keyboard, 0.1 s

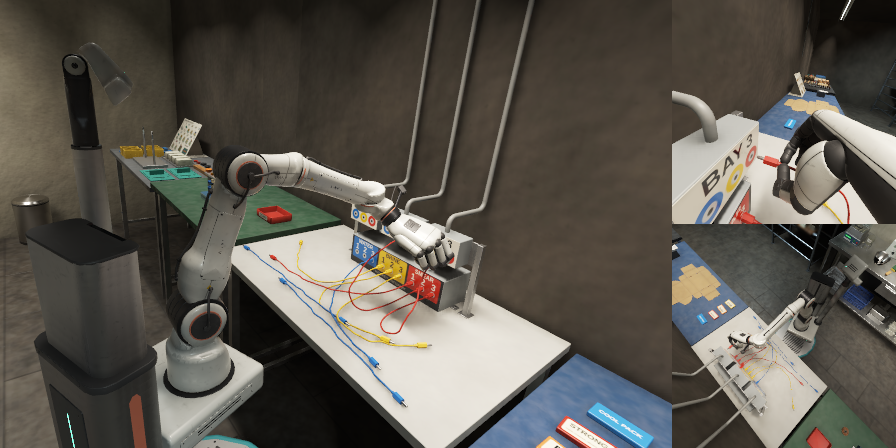R 348 494 1039, 50 85 17, 61 -21 -76, 0, tips 25 56 155, 26 77 157, 9 62 101, -15 58 89, -31 56 81. Base. Camera 686, 3 35 94, 100 -9 0

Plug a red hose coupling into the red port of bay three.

> w1
